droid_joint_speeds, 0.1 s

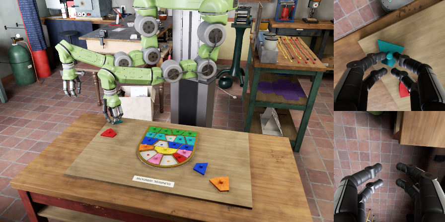R joints 36 -6 77 46 112 157 50, 440 -459 107, 0 0 -100, 90 44 0, 26, tips 18 -21 146, 18 21 147, -18 21 146, -18 -21 146. L joints -43 9 67 23 43 -123 -9, 448 -151 35, 0 0 -100, 8 100 0, 11, tips 18 13 147, 18 -14 147, -18 -11 147, -18 11 147. Torso joints 740. Base. Camera 1224 714 716, -72 -49 -49, -56 83 -1

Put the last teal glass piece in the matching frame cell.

[0.00, -0.01, 0.01, 0.00, 0.00, 0.00, 0.00, 0.79, 0.000, 0.000, 0.000, 0.000, 0.000, 0.000, 0.000, 0.000, 0.000, 0.000, 0.000, 0.000, 0.00, 0.00, 0.18, -0.07, 0.10, -0.17, 0.10, 1.00, 0.000, -0.049, -0.023, 0.000, 0.068, -0.036, 0.000, 0.069, -0.039, 0.000, -0.079, -0.039, 0.000, 0.000, 0.000, 0.00]
